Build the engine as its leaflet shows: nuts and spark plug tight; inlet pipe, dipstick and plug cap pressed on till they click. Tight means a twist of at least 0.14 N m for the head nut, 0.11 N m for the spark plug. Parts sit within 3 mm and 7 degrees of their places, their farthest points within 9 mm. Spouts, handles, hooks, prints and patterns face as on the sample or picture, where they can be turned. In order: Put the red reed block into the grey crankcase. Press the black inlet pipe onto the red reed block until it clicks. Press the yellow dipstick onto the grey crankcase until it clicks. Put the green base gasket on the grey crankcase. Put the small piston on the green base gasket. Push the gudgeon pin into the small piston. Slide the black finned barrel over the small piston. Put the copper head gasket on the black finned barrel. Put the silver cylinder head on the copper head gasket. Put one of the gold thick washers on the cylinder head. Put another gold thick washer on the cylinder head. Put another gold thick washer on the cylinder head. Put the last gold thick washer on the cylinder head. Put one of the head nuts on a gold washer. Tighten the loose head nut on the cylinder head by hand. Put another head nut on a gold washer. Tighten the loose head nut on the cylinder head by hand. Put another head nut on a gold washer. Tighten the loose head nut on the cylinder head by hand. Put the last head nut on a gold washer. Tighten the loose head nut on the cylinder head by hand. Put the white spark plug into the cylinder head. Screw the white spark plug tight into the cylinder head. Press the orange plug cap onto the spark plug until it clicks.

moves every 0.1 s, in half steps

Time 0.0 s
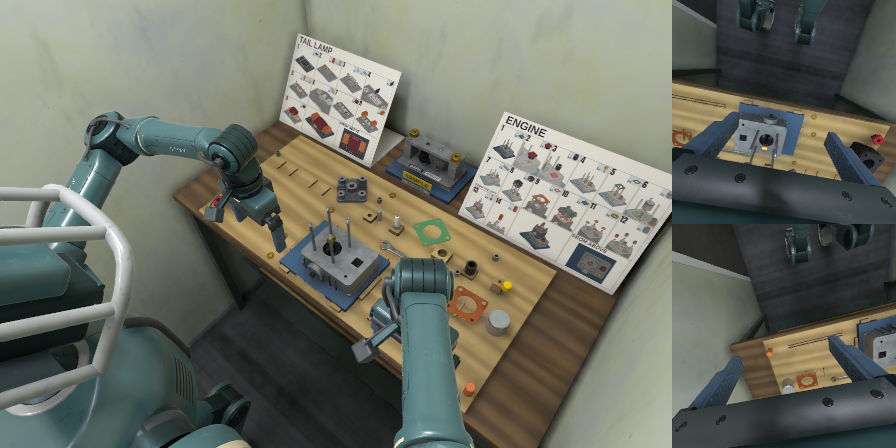C550 R520665314500600500425499566110e511594241 L454666378500600500426500567110e387626409

hold
B500502500
B500508501
B500516503
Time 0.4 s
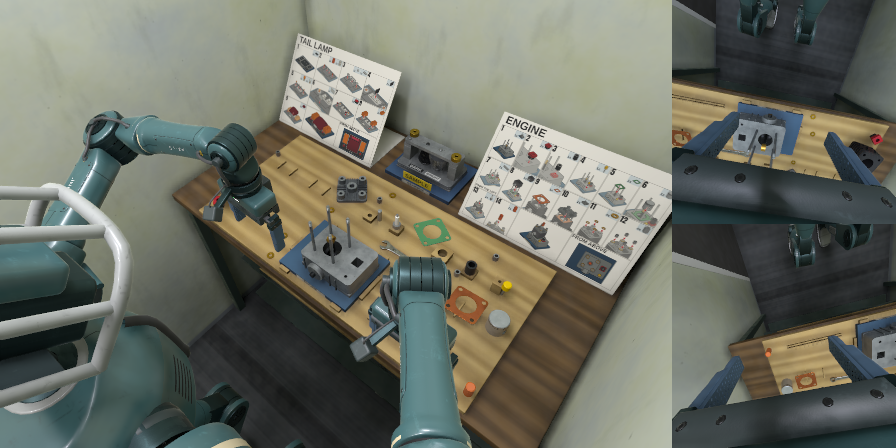C550 R519665315499600501425499566110e510594242 L453666380500600501426500567110e386626409

B500524504
B500530505
B500533505
B500533505
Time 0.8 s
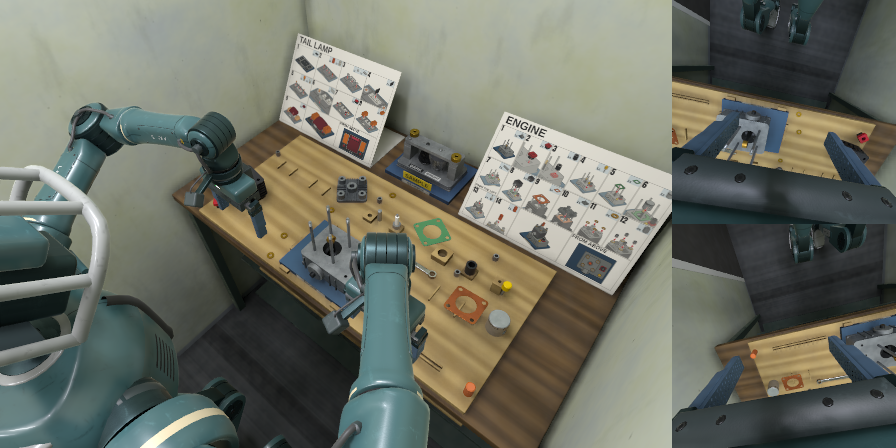C550 R509665325500600500424499565110e502594251 L442666389500600500425500566110e376626417

B500530504
B500526504
B500520503
B500512502
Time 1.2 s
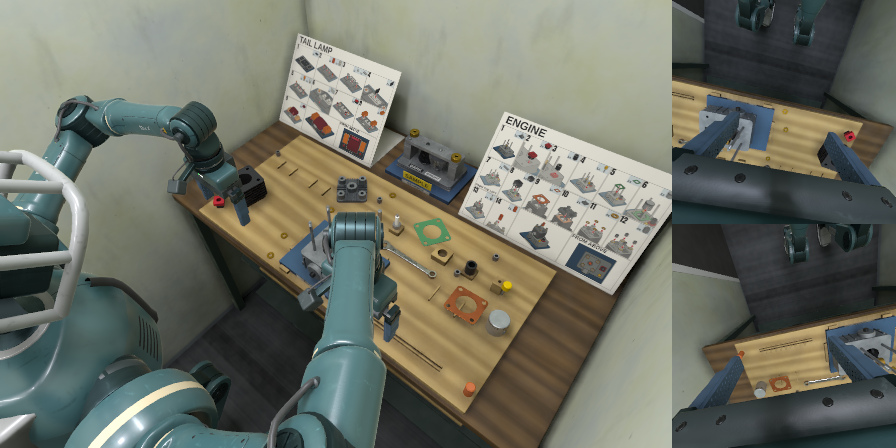C550 R501665333500600500423500564110e494594259 L433666396500600500424500565110e366626424

hold
hold
hold
hold
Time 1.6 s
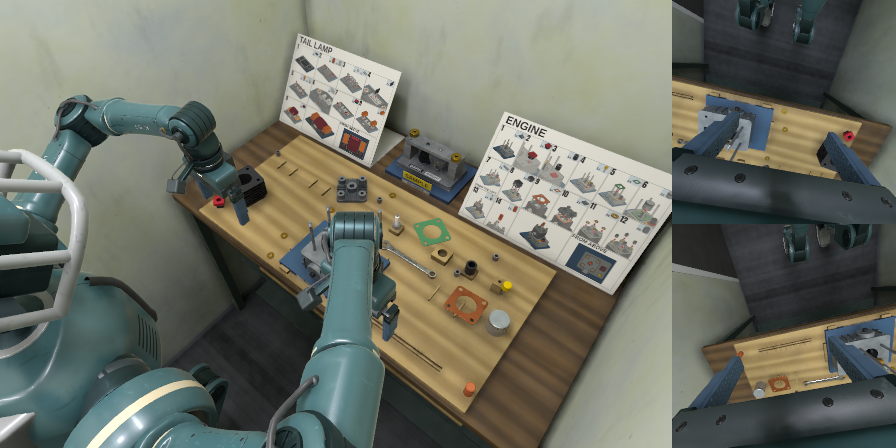C550 R501665333500600500423499564110e494594260 L434666396500600500424500565110e365626425

hold
hold
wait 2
R503500498
R509498491502504499500
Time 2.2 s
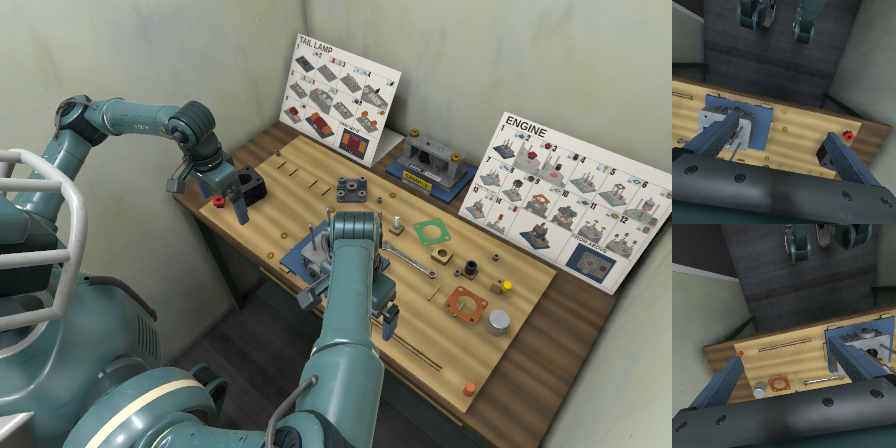C550 R501665333500600501424499564110e494594260 L433666396500600500424500565110e365626425

R517496486502508499500
R522494476503510498500
R531494471504512499500e494508465
R535496463504514499500e492510459
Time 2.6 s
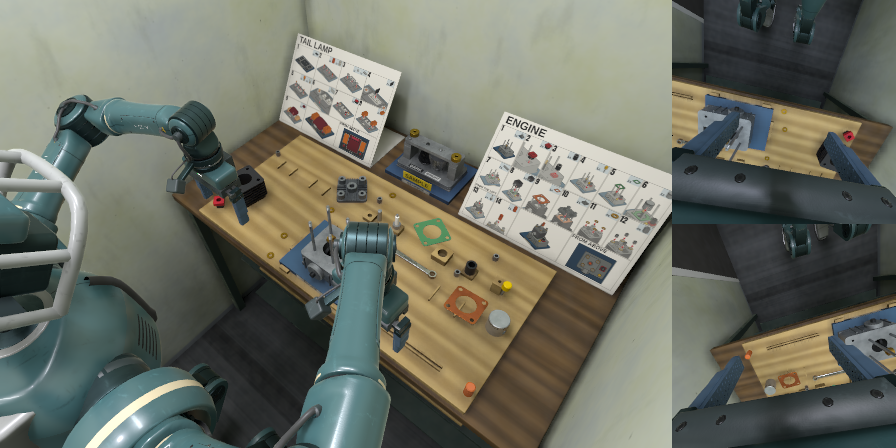C550 R507664328501600503429498570110e493595254 L433666396500600500424500565110e365626425

R537496459504516499500e492514454
R538498453507518500500e493522446
R539504448508518501500e492530441
R536510444508518501500e492536441
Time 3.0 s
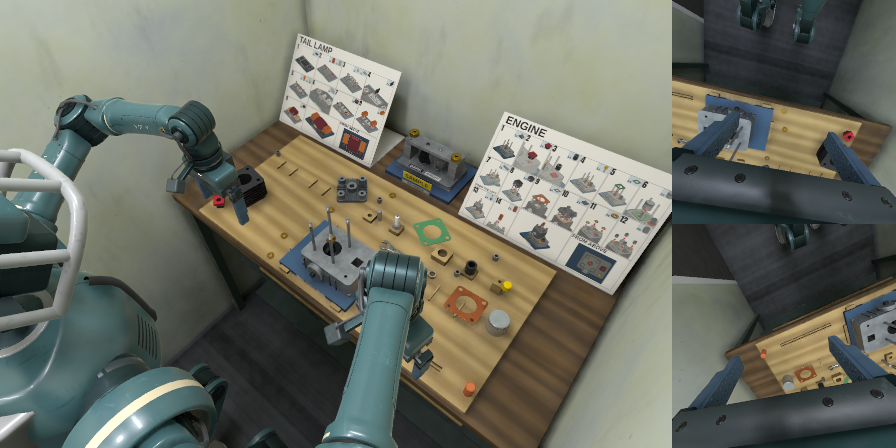C550 R514664318501600509438494578110e492600244 L433666396500600500424500565110e365626425

R532516445508520504500e495544442
R527524448507518507500e496552444
R520532453510516510500
R515540462510514510500e500568453
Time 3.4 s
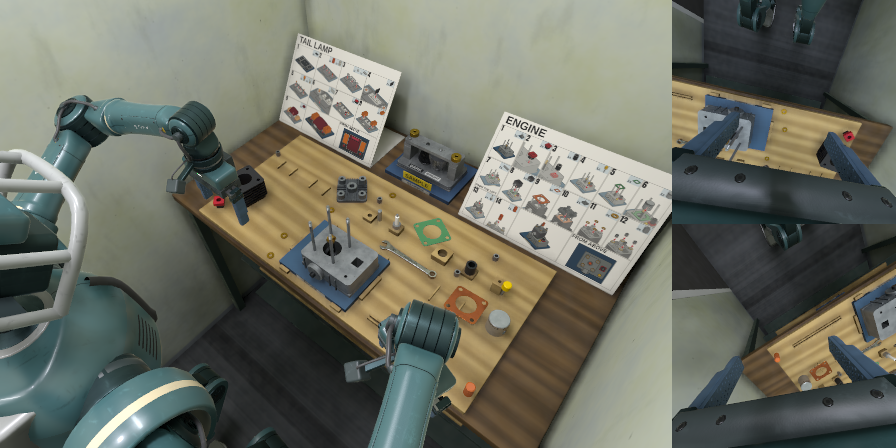C550 R520669308497599516449484585110e491611232 L433666396500600500424500565110e365626425

R509546471511510512500e505570462
R499554486509506513500e510576473
R493558500508502514500e517580486
R485558513508498514500e521586495
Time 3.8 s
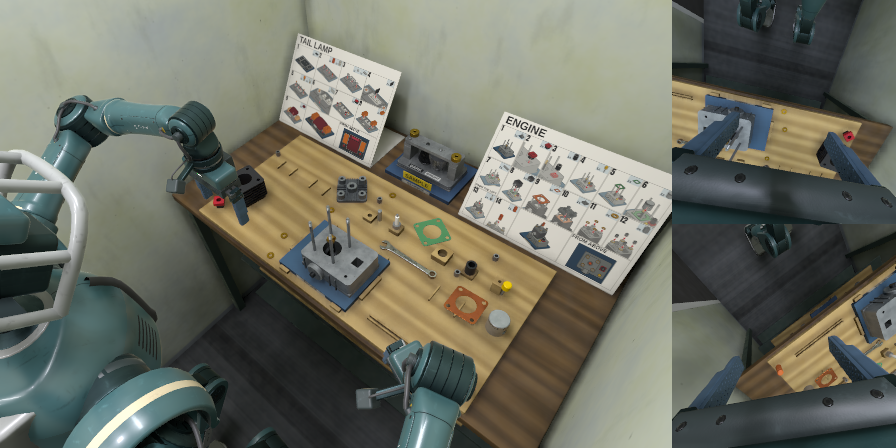C550 R519680306488597523454474585110e493627225 L433666396500600500424500565110e365626425

R480556527508494514500e525582507
R472554540507488513500e530574521
R469550549503484510500
R465542557502480506500e533562543 Le502500499
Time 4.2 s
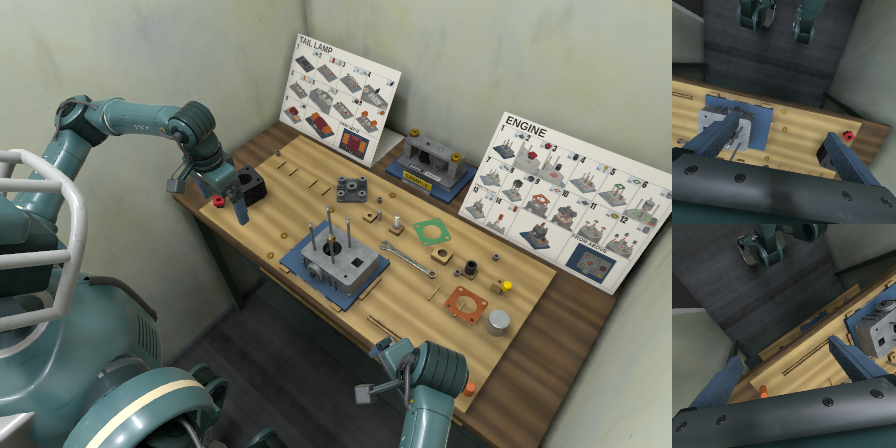C550 R514691314478594525449467580110e499643229 L433666396500600500424500565110e365626425

R464536563501478504500e536550550
R461528565500476500500e535536559
R462522564498474497500e534526564
R463516561495474494500e532518568
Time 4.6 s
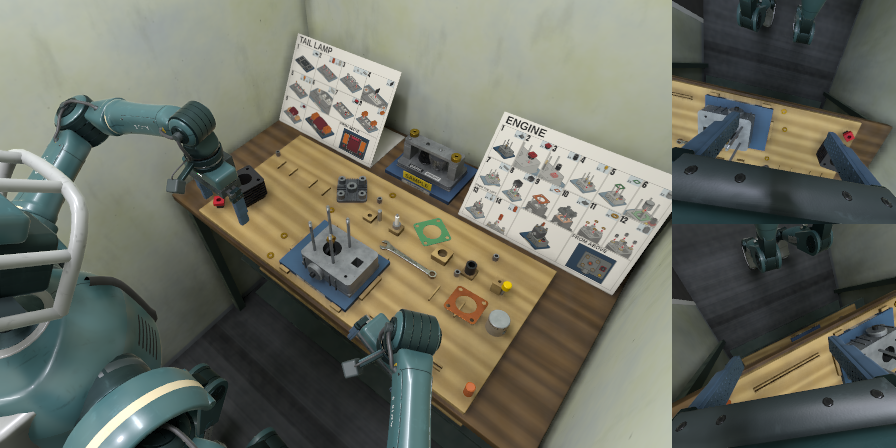C550 R506697328474595520436468569110e506651241 L433666396500600500424500565110e365626425

R467510556495474489500e529506568
R470506551493474487500e526496563
R475502548495474486500e522486565
R479500540494478485500e518480559
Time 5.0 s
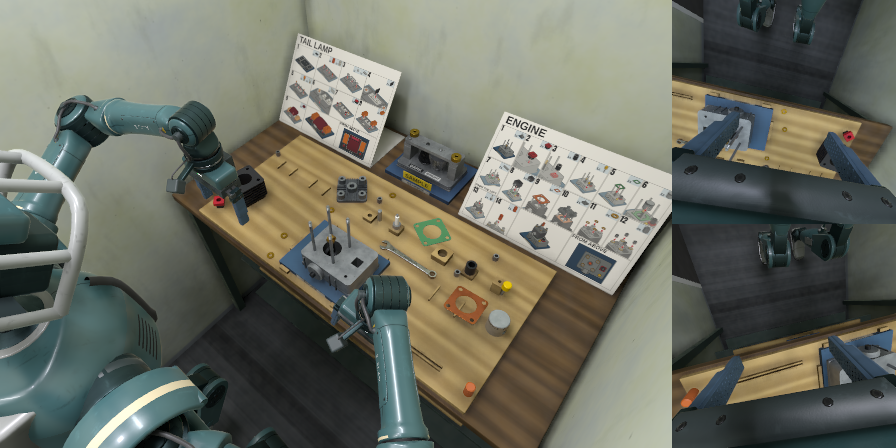C550 R500698338480597511421477557110e511651255 L433666396500600500424500565110e365626425

R483498534493480483500e515476558
R487496529493482483500e511476553
R493494525493484483500e508478546
R496494518494486485500e506474540
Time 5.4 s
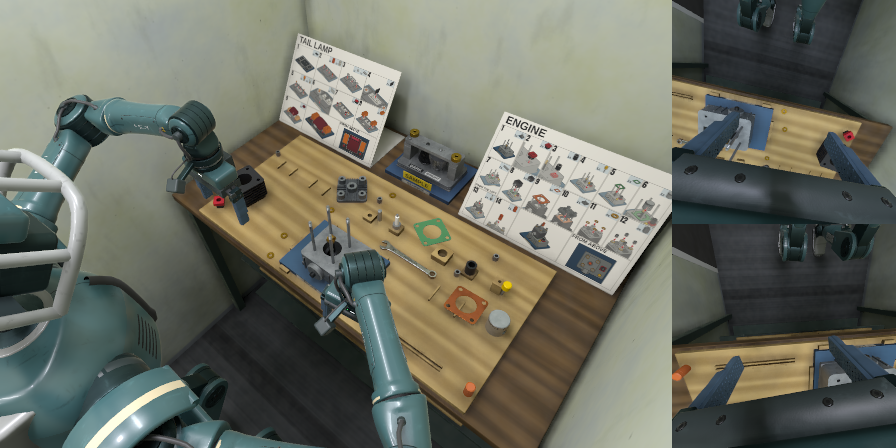C550 R498697344491600504413491548110e514646266 L433665396500600500424500565110e365626425

R499494516495488486500e502478530
R499494513495490489500e502478526
R500496507496494491500e501484522
R501496504497496492500
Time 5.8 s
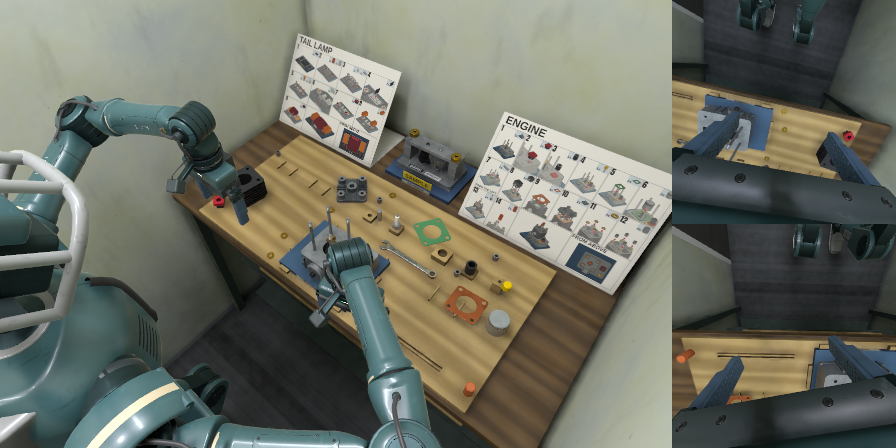C550 R497696346499600500410499543110e514642272 L433665396500600500424500565110e365626425

R500498503
hold
hold
hold
B501499500
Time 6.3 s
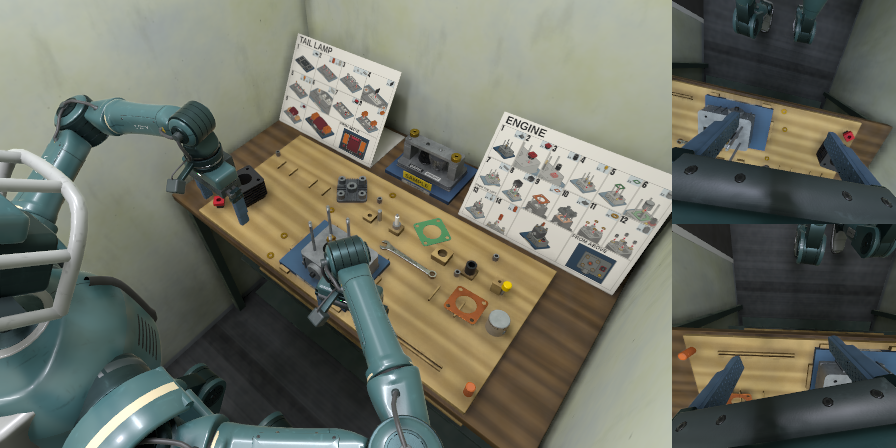C550 R497696346500600500409500542110e514641273 L433666396500600500424500565110e365626425

B508498500
B520496500
B534494500
B545492500
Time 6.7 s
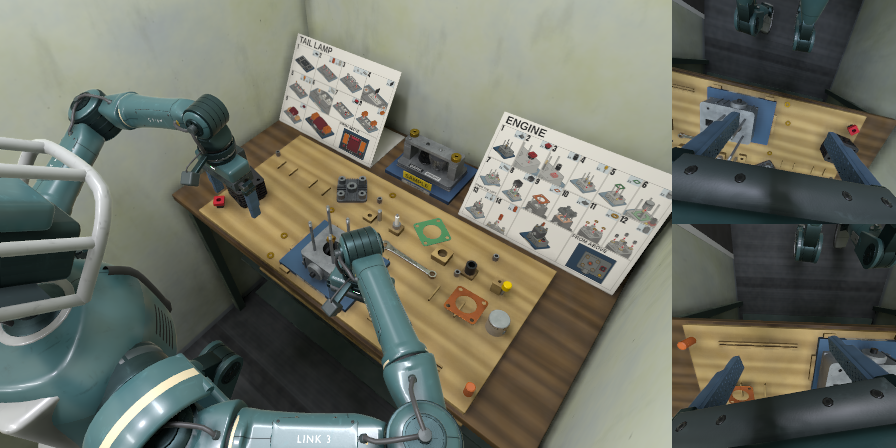C550 R505696352500600500409500542110e520641277 L441665402500600500424500565110e371626429

B555490500
B561489500
B565488501
B565488501
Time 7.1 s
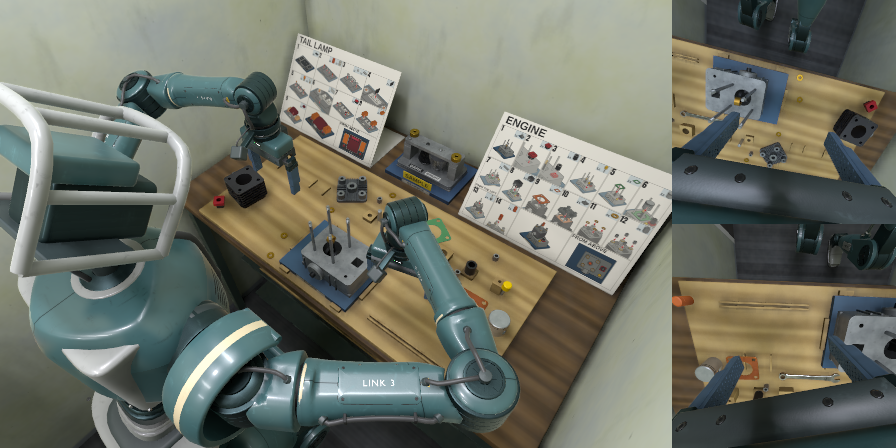C550 R525696369500600500409500542110e539641293 L461666419500600500424500565110e390626445

B564488500
B559489500
B552491500
B542493500
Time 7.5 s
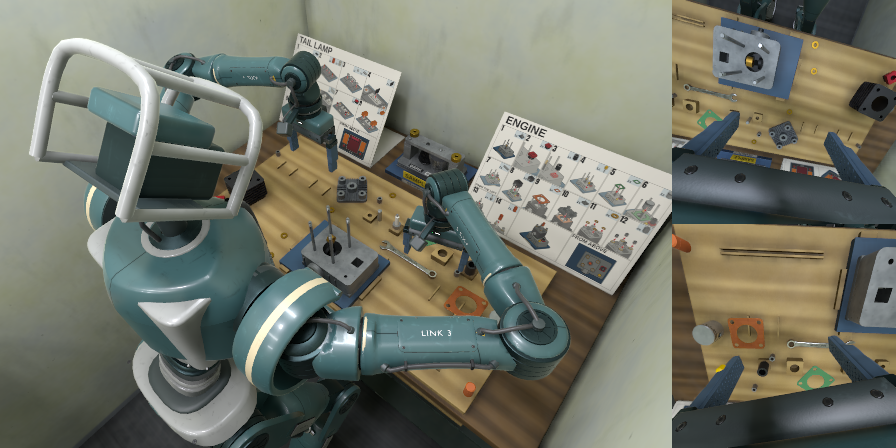C550 R544696384500600500409500542110e559641309 L480666434500600500424500565110e409626461

B531494500
B518496500
hold
hold
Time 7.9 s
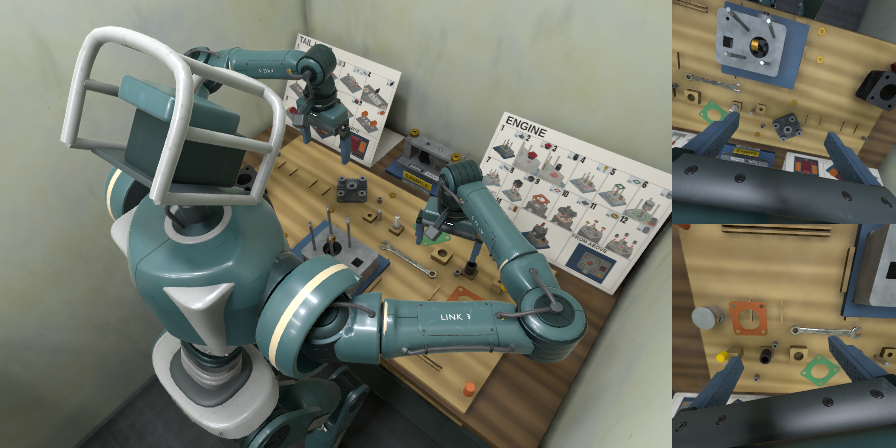C550 R549696388500600500409500542110e566641315 L485666438500600500424500565110e417626467

hold
hold
hold
hold
hold
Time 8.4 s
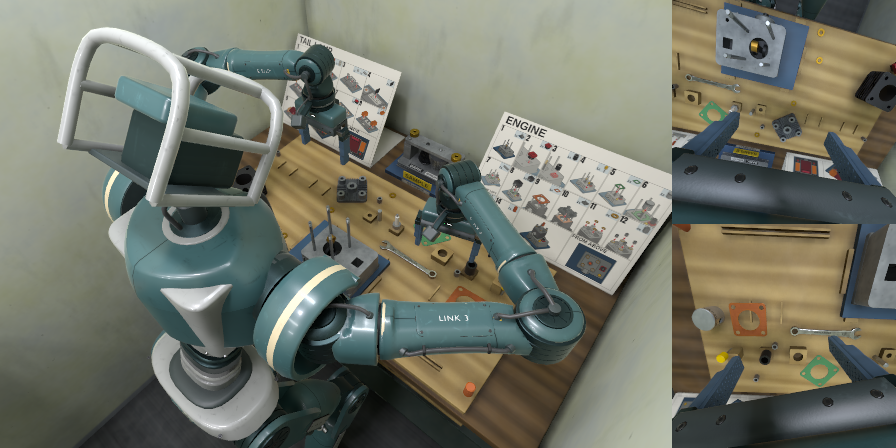C550 R549696388500600500409500542110e566641315 L485666438500600500424500565110e416626466

R515512507500522500460 L477510506502484499460
R531526512500548500460 L452524515503464498460
R546540519500572500460 L423538526505444496460
R555546522500588500460 L400548532508428497460
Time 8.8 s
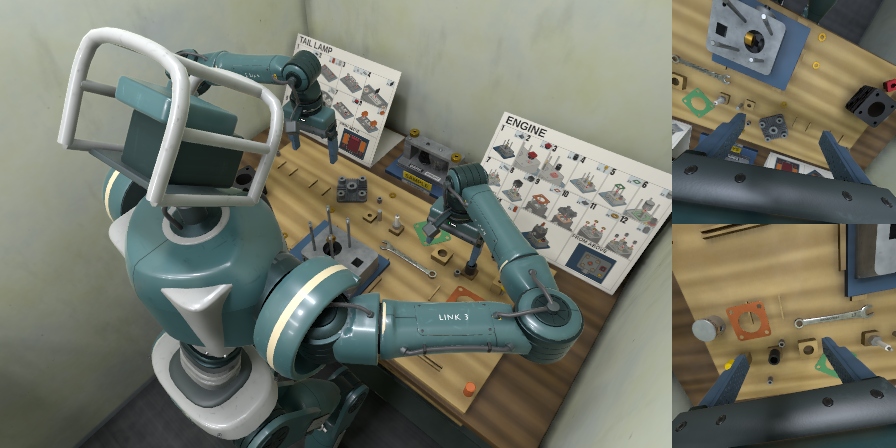C550 R554700391500600500425500567090e566643316 L476670441502600503411500546091e406628468

R555548522500596500460 L387552535509418499460
R551546520502596499460 L384554534509416499466
R546544519502588499468e499512513 L385554536508416501500
R542544517502578499500 L384554534510416503500
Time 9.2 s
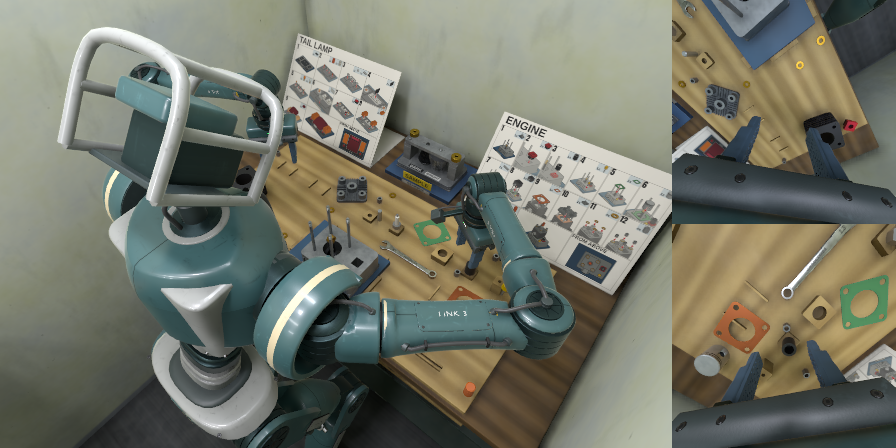C550 R565710395499600501483499599054e566647320 L452681448499600509401500489055e381634467

R531544512502560499500 L384552534508418504500
R522542506502544499500 L383554532508418504500
R511524505502524499500 L383554532507418507500
R504508502 L383554532507416507500
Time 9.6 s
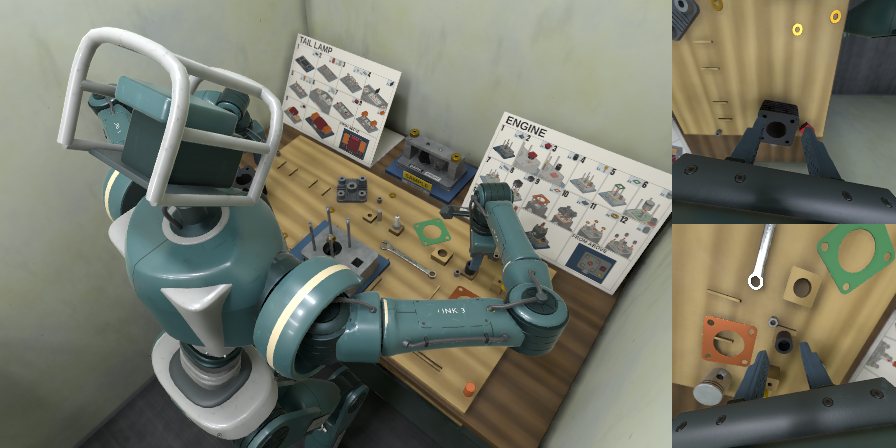C550 R570718397499600501517499599040e566650322 L428692455490599512424500435048e359641457

L383556530506412508500
L388560526504410509500
L406566523504416509500
L430568519504428509500
